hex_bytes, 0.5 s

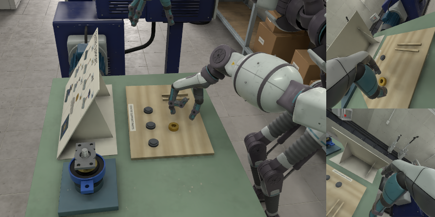R -15 460 1131, 0 100 0, -99 0 -14, 119, tips 21 -14 152, 30 130 154, 6 130 155. L 107 684 868, -8 97 -23, 92 -1 -39, 31, tips 21 -22 153, 22 -93 155, 8 -54 93. Base. Camera 1658, 3 61 79, 100 -5 0

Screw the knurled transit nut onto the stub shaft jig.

80080080080080080000080080080080080080080080080070973994A80EA9A803BD6800800800800800800800800800800800800
